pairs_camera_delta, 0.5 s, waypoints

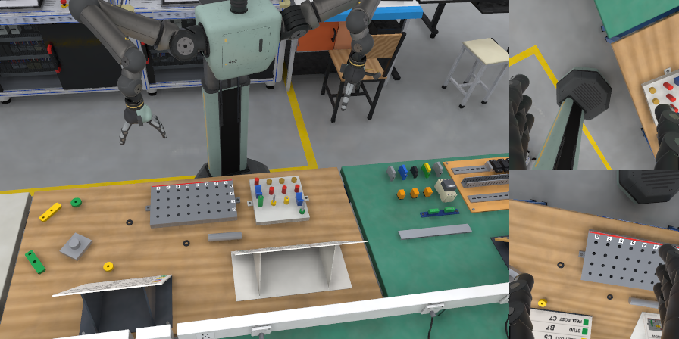R -407 -123 1471, -4 64 77, 92 -27 27, 126, tips 0 -75 145, 23 74 147, 0 74 147, -23 74 147. L 370 -294 1599, -4 64 77, -36 71 -61, 126, tips 0 76 145, 23 -74 147, 0 -74 147, -23 -74 147. Base. Camera 1379, 4 -64 -77

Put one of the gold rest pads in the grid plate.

R: position x=+1 y=+0 z=+0 rotation rx=+0.0 ry=-0.1 rz=+0.0 | L: position x=+1 y=+1 z=+0 rotation rx=-0.3 ry=+0.1 rz=+0.6 | base forward=+3 left=+141 turn_left=-9.3
